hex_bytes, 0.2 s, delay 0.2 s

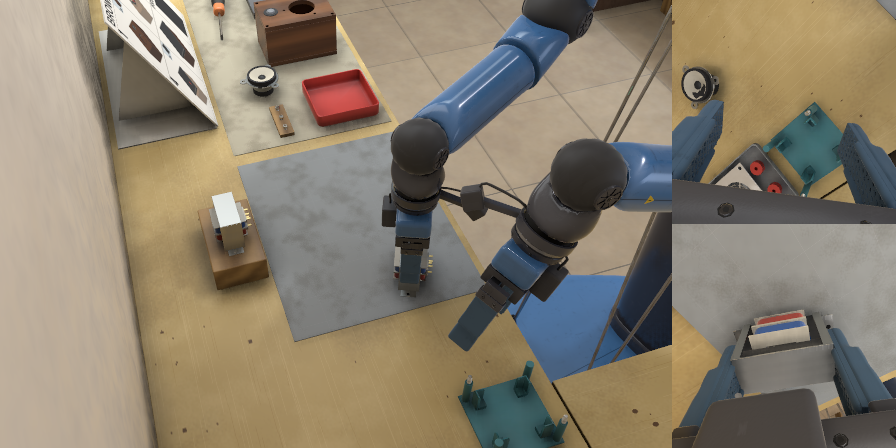R 95 865 728, 0 100 0, 11 0 99, 69. L 159 727 514, -40 91 -15, 55 36 75, 94. Camera 908, -2 73 68, 100 2 0

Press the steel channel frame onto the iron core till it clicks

8018017ED8008008005E6800801800800800800000
